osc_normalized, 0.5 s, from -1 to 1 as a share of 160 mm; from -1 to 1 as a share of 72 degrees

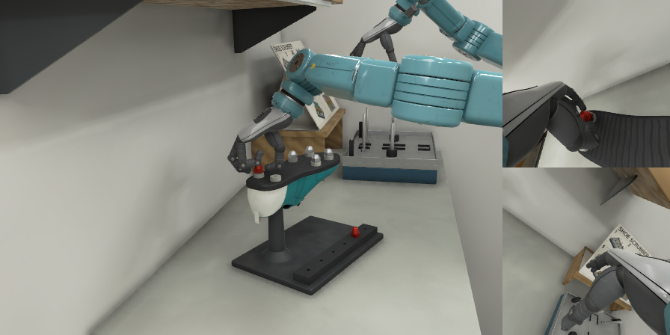R 532 -196 353, 0 0 -100, 100 0 0, 96, tips 15 -12 123, 21 106 124, 4 106 125. L 621 340 195, 0 -1 -100, -81 -58 1, 15, tips 18 -26 107, 18 -68 108, 7 -44 73. Base. Camera 197 1125 470, 47 -84 -28, -88 -48 -5

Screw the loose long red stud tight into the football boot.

[0.000, 0.000, 0.000, 0.000, 0.000, 0.000, -1.00, 0.000, 0.000, 0.000, 0.000, 0.000, 0.000, 0.000, 0.000, 0.000, -0.007, -0.010, 0.002, 0.002, -0.001, 0.477, 0.83, -0.003, -0.011, -0.007, 0.000, 0.027, -0.009, 0.000, 0.001, -0.010, 0.000, 0.000, 0.000]
